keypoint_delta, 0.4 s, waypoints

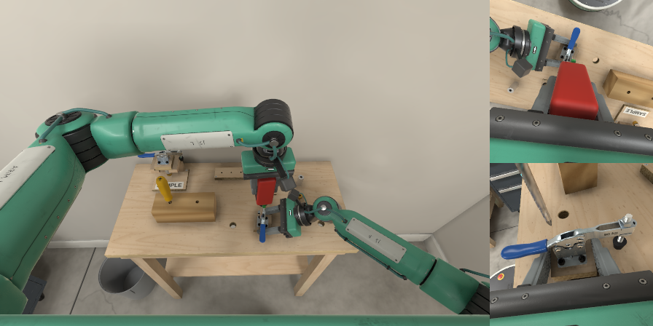R 54 714 347, -86 50 7, 8 0 100, 56. L 48 502 336, -1 100 0, -99 -1 -12, 42. Base. Head 0 50. Camera 731, 0 77 64, 100 0 0

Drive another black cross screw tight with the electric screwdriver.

R500500500501500510499500490 L499523500509500503489500499 B500500500
